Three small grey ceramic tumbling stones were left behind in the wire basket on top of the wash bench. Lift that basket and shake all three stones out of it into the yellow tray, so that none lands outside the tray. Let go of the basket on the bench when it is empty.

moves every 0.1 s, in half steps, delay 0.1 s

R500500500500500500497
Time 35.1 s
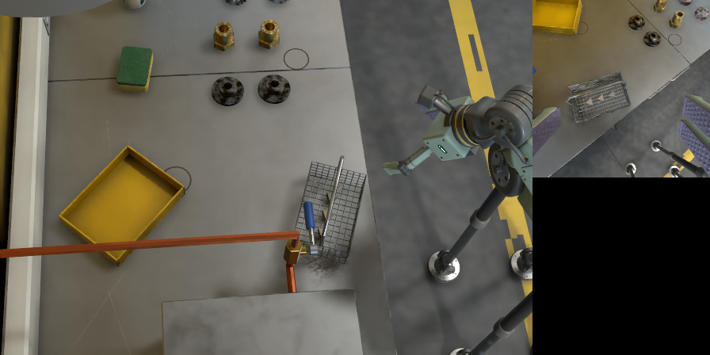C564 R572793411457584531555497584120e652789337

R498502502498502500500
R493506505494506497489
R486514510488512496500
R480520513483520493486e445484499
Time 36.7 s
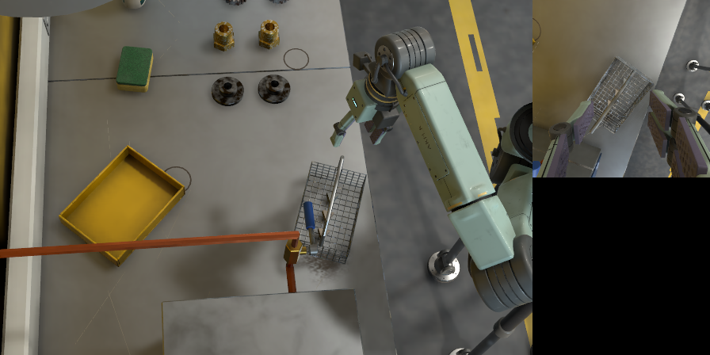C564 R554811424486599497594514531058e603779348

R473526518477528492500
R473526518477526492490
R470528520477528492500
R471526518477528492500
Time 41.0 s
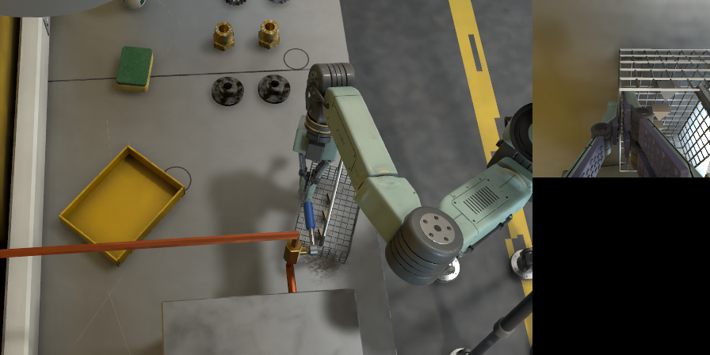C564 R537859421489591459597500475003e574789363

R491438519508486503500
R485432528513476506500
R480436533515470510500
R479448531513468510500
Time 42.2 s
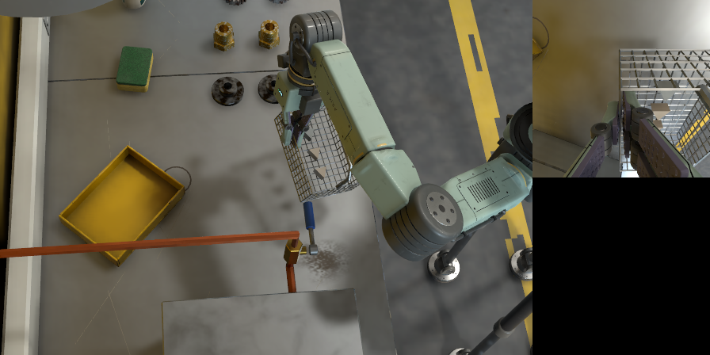C564 R527832435489596475590520538003e573782370

R481480507504464511500e492498513
R479480507504464511500e482514511
R477482504502464512500e486506514
R474482500500464512500
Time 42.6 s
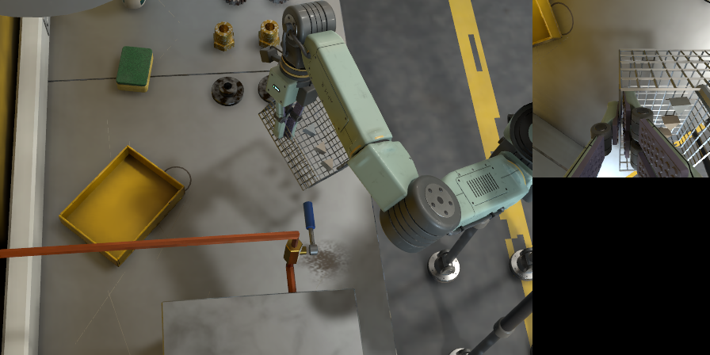C564 R523828437488596475575525562003e571781372

R474480498500466514500
R470480497500466514500
R468480495499466516500
R465480492499466518500e488506514
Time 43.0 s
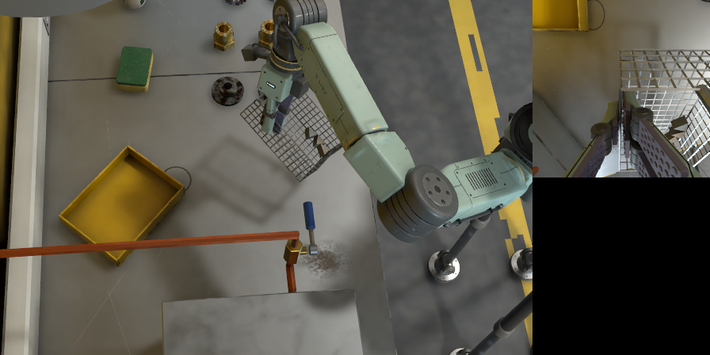C564 R517824436485595472553532579003e570779376

R461480490497468520500e481514515
R456480487495468519500
R454478484493470521500
R452476482490472523500
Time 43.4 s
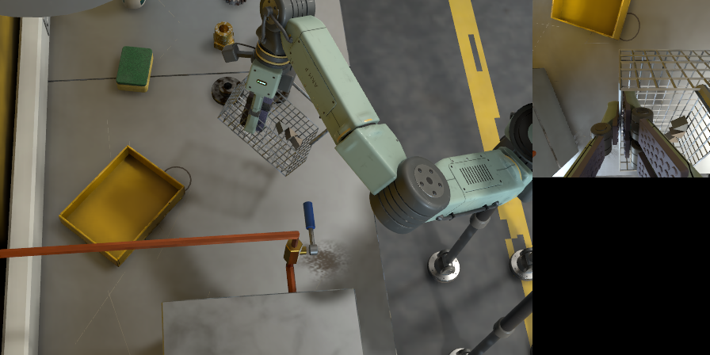C564 R508821434479591465526540588003e568779380

R447478479490474525500
R443478477488476524500
R441480474486476526500
R441482474483480528500
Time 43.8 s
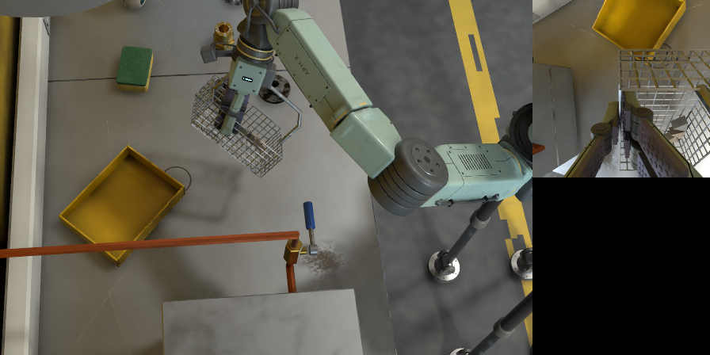C564 R496816430472584453500549587003e567776386

R440484472481482527500
R432486467479482527500
R425488463479484527500
R416494458479486527500
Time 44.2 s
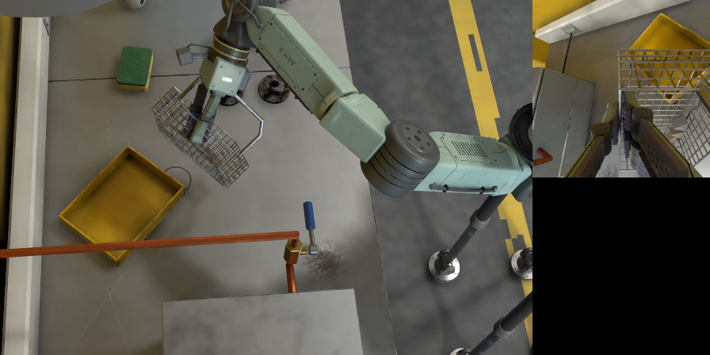C564 R483813423465570437476558578003e564776394

R416498456480490523500
R434500467483492517500
R457500479488496512500
R479498491
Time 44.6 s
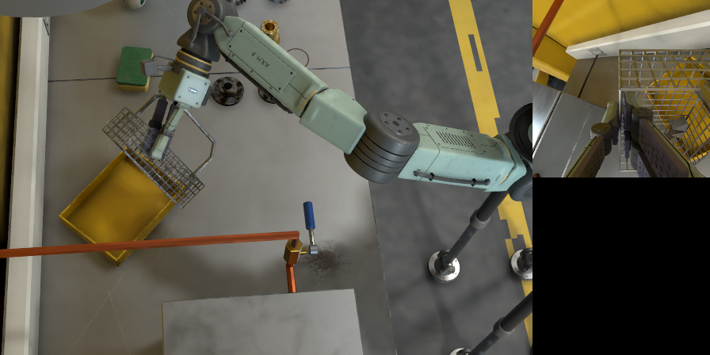C564 R466813415461554425458562566003e558781402

hold
hold
hold
R489500494497498504500
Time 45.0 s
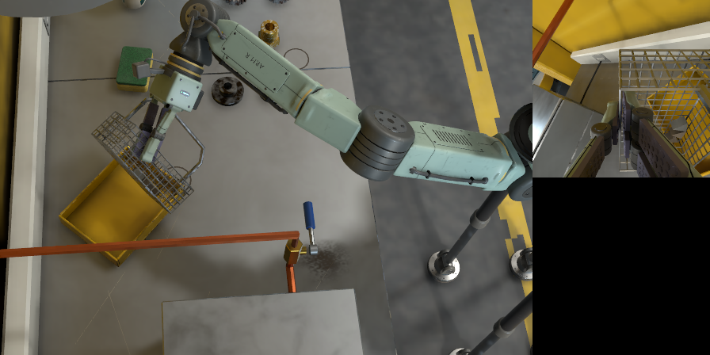C564 R463813414460551424457563565003e557782403

R476502488492496509500
R457510481486494514500
R443516477479492519500
R444524481476490522500
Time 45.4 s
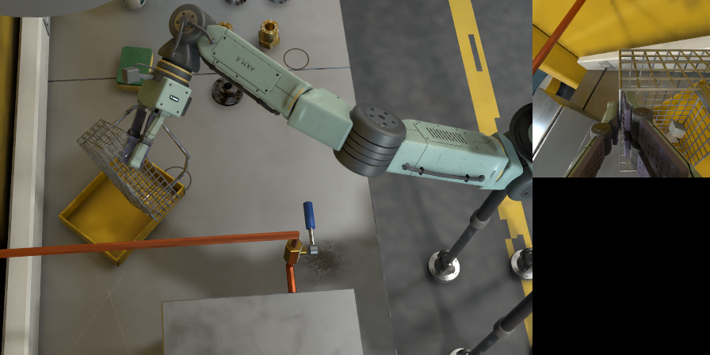C564 R456814411460542419449564558003e555785407

R455526491474490524500
R469524501474492524500
R486522512474494520500
R499518518477494519500
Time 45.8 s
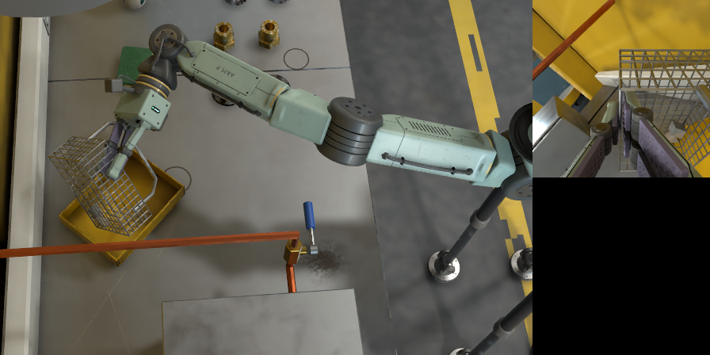C564 R448820409461519410435564542003e549797417

R506518523477494517500
R511514522479494515500
R513512522481494515500
R515510523481494515500
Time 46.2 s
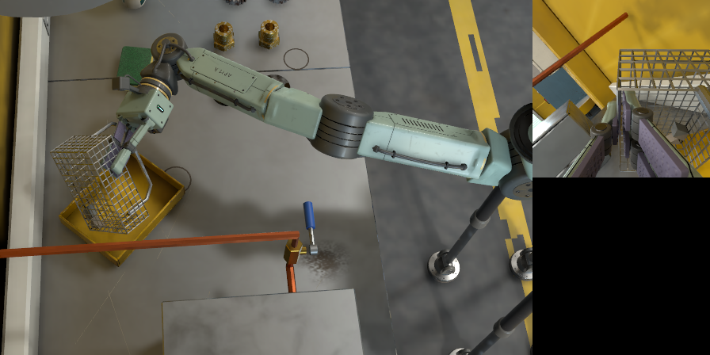C564 R449823414464500407426561529003e547805424

R514512525484496514500
R509508518488498510500
R505504509491498507500
R499500496
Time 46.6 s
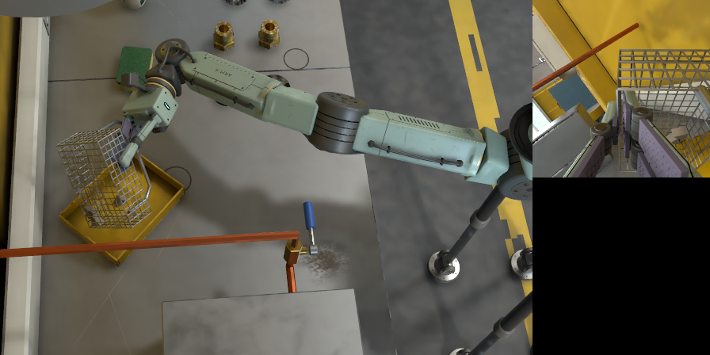C564 R451826418467487407420557521003e547811429

R495500491
R505498505
R517498523
R503498507
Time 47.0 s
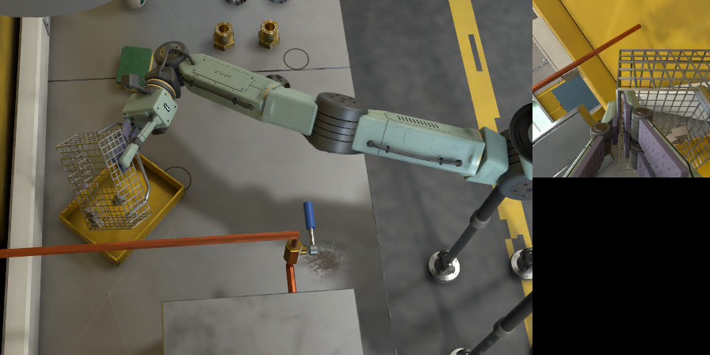C564 R452826418467486407420557520003e547812430

R485498477
R496500489
R515498521
R505496509
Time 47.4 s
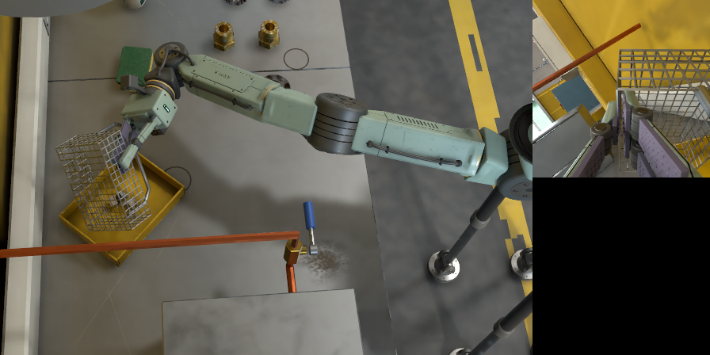C564 R452826418467486407420557520003e547812430

R485498477
R489500482
R505498507
R510496514
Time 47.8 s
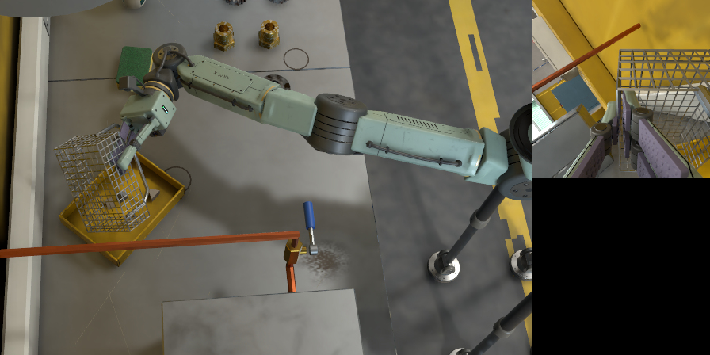C564 R451826417467486407420557519003e547813430

hold
hold
R500498500
hold
hold
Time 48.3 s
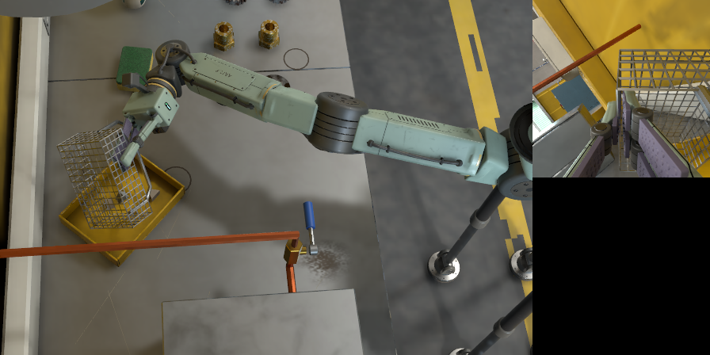C564 R452826418467486407420557519003e547812430

R497496495504502499500
R492492487509502493500
R486484473516504486500
R481478467523506483500
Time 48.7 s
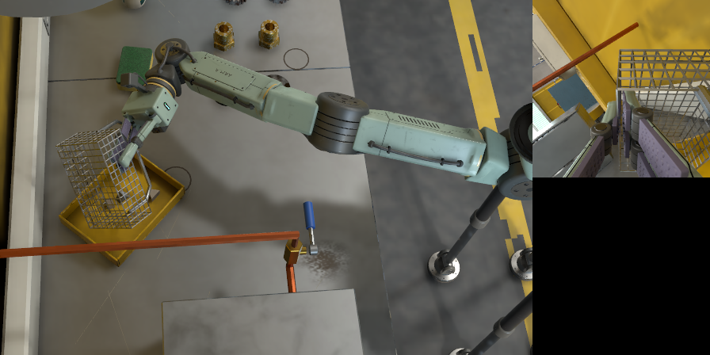C564 R451825417466490406422558522003e547810429

R485474465528508480500
R493470468530510479500
R506468479530510479500
R520468491530510477500
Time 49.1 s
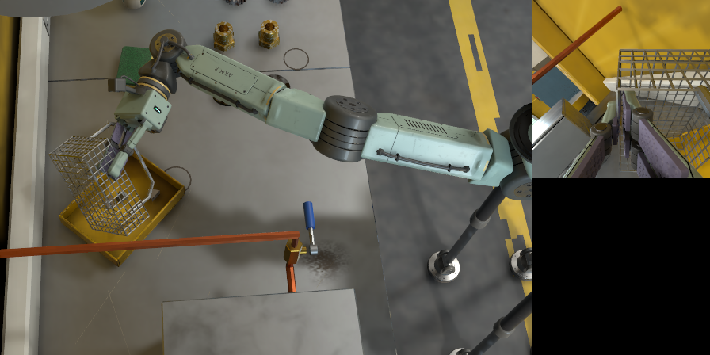C564 R448821410461514409433563538003e549800420

R539470506528512476500
R558470518526512476500
R576474533526512476500
R588482543527510474500
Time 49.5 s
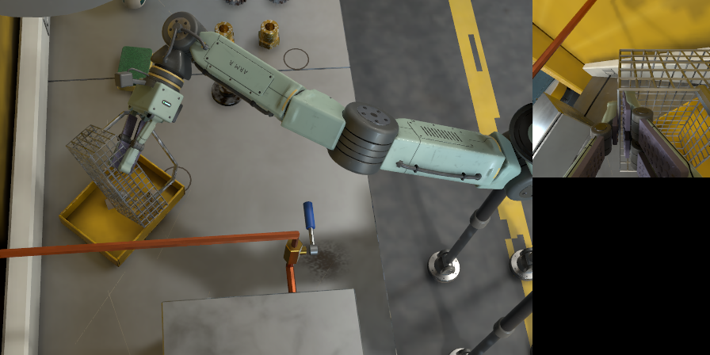C564 R456815411459540418449564557003e554787408

R598490548527512474500e532462451
R598498548525512474500e521488447
R590504543523514471500e514500452
R579510537521514471500
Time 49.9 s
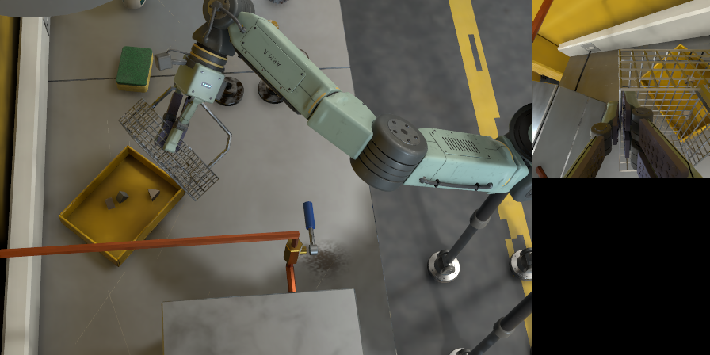C564 R476812420461562432468560574003e561779396

R571512534521516471500
R566514531519518471500
R560518528517520472500
R560520528517522472500
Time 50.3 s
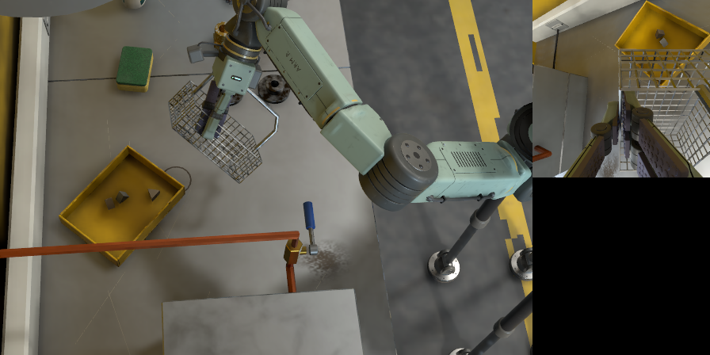C564 R492814428468579447490553584003e564778388

R559522526515524472500
R555522521512526474500
R554522519510530475500e508508475
R550522518508530475500e508508477
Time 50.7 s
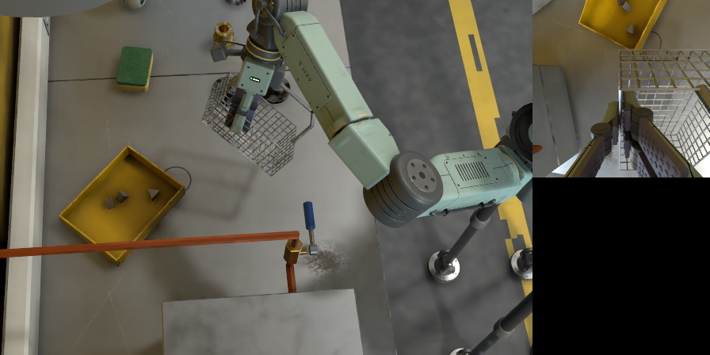C564 R504818433475589461516544589003e566781381

R544520515506530477500
R540520513504534478500
R535518508503534480500
R534518505503534480500
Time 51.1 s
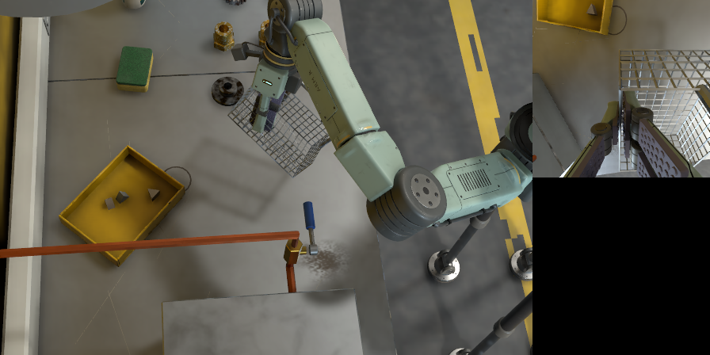C564 R514823436482593469544536583003e567783377

R530516505501534482500
R526516500499536484500
R525516498498536486500
R525516498498536486500
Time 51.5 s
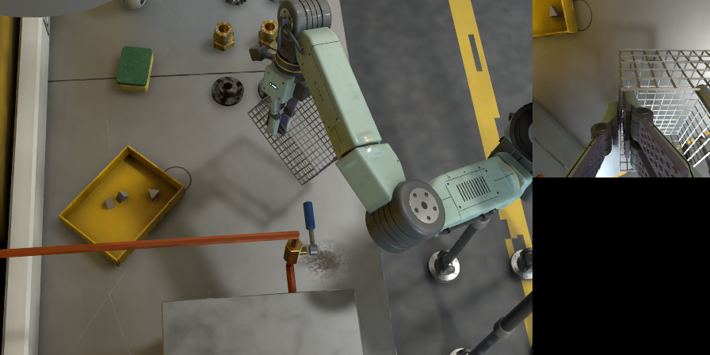C564 R521827437486596474568528568003e567787373

R523516496496536485500
R521518493496536487500e506506489
R522520491494536487500e508504485
R520520489494536487500e512494488
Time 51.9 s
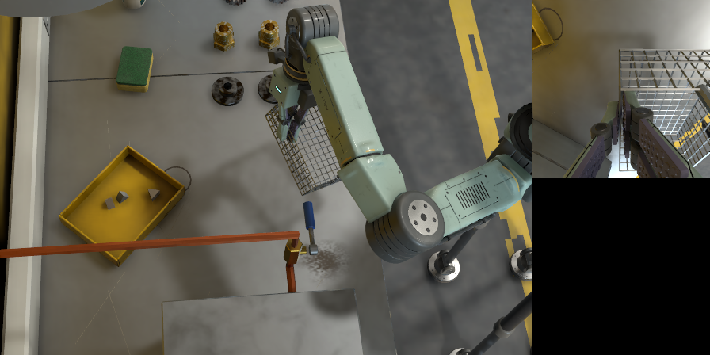C564 R526831436488596475586522546003e568790370

R518522487492536487500e516486488
R519524485492534487500e512496488
R519528481490536486500e506510487
R520532477490536488500e505516485
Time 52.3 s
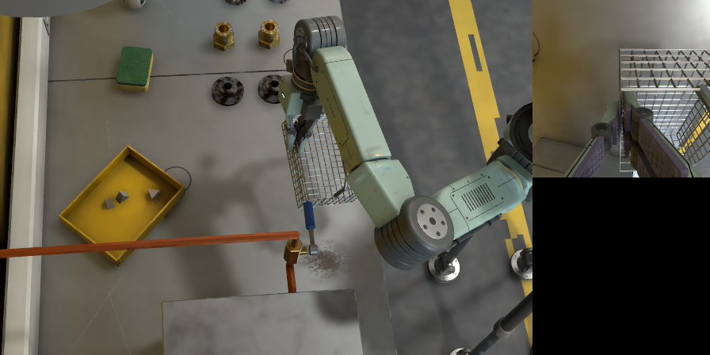C564 R530836433490596472597516519003e571789367

R520536475488534488500
R521540473486532488500
R522550467484532487500e514494488
R520558465484530489500e516488490
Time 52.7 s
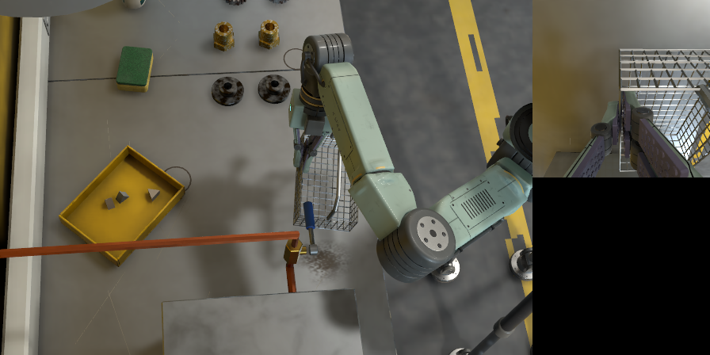C564 R534844427490594466599508492003e572793363

R517560472485522492500e505500495
R508554485491510494500e494514497
R503538494496504497500e494514499
R502518498e496508499
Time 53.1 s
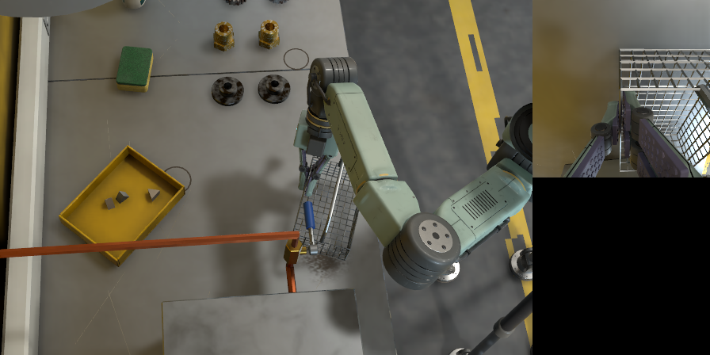C564 R537857421488591459597501475003e573793361

R502504500e498502502
Re498500502
hold
R500500500500500500500
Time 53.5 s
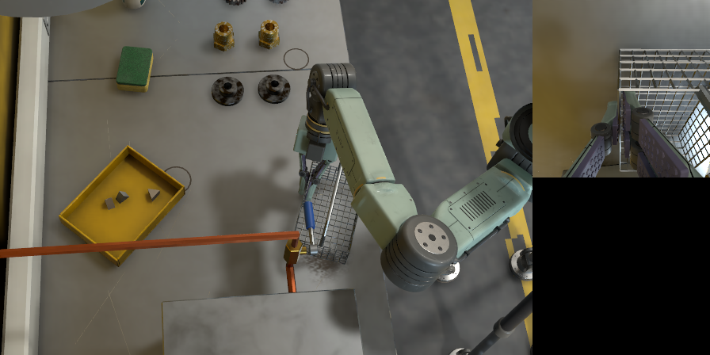C564 R537860421489591459597501475003e573794361

hold
R500500500500500498538
hold
hold
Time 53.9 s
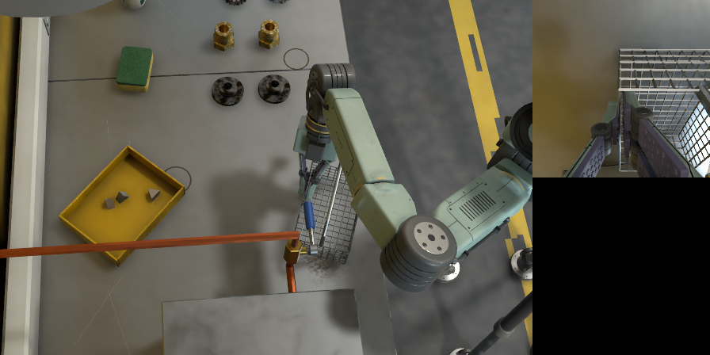C564 R537860421489591459597500475003e573794361

hold
hold
hold
hold
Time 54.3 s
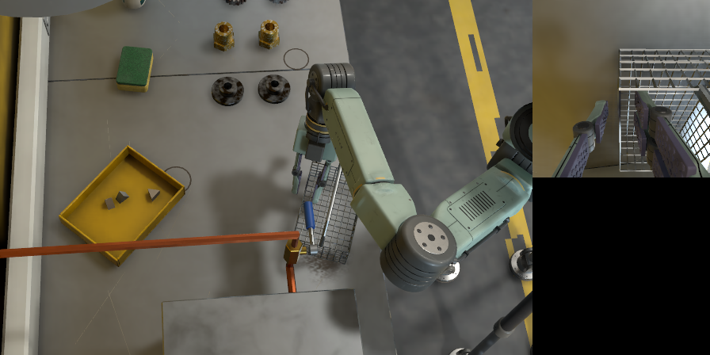C564 R537860421489591459597500475034e573794361

hold
R500498502
R499490506
R498476510
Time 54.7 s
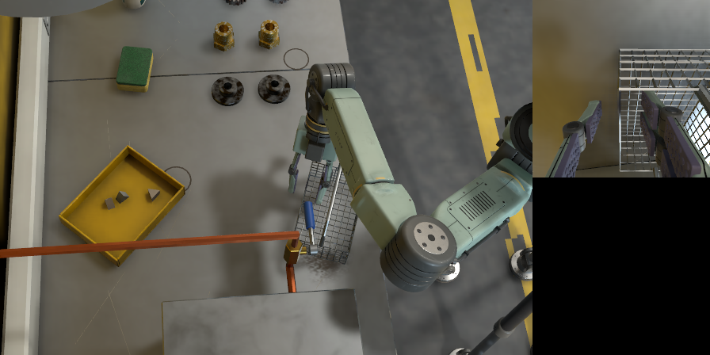C564 R537860421489591459597500475044e573794361

R497452518
R498432524
R501422529
R503420531500500500504
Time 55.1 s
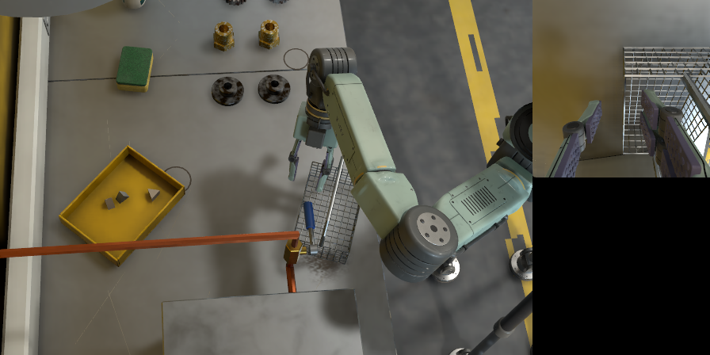C564 R537850425489591459597500475044e572789364

R503418531
R505418531500500500524
R507420530
R508426528
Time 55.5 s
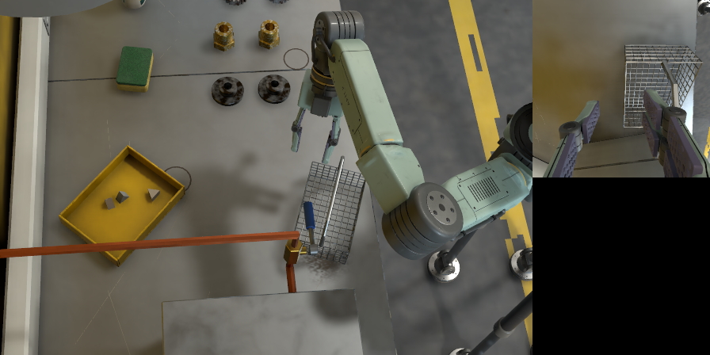C564 R538833432489591460597500475051e573781371

R505446521
R502466512
R501484506
hold
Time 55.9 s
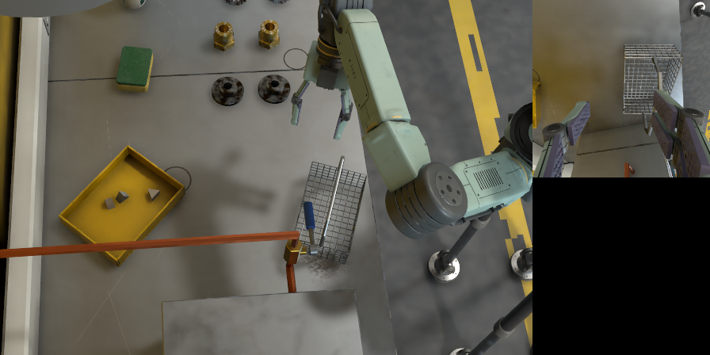C564 R539820436489591460597500474070e573775376

hold
hold
hold
hold
